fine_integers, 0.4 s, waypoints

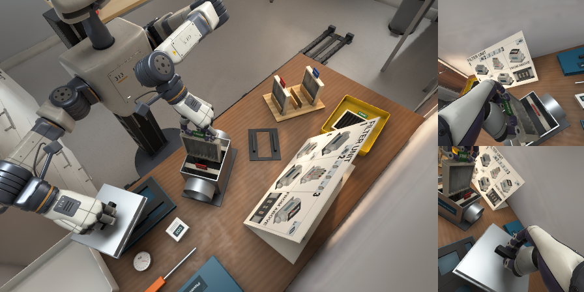R 490 -398 240, -1 1 -100, 94 34 0, 10, tips 15 33 124, 23 58 125, 5 58 125, -10 43 56, -22 42 51. L 551 -88 256, -1 -13 -99, -96 -29 5, 20, tips 16 -22 106, 17 -71 109, 6 -44 67, -10 -42 60, -21 -40 54. Base. Camera 853 -306 809, -37 35 -86, 79 60 -9
49010,-39810,24013,-18011,-25617,-44,966,1524,3321,12412,2338,5790,12496,542,5783,12536,-1008,4311,5590,-2194,4183,5057,55135,-8827,25599,24354,-18016,1006,2016,1621,-2217,10565,1712,-7086,10855,624,-4380,6661,-1017,-4170,5956,-2125,-4011,5419,0,0,0

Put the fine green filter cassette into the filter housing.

49019,-39752,24102,-18012,-25621,-41,0,1579,4337,12114,2278,5210,12334,528,5265,12307,-1067,4251,5573,-2129,4104,5129,55122,-8831,24586,24381,-18147,965,1717,1591,-2399,10531,1770,-6659,10720,625,-4382,6764,-1041,-4172,5884,-2078,-4007,5427,1,-5,1
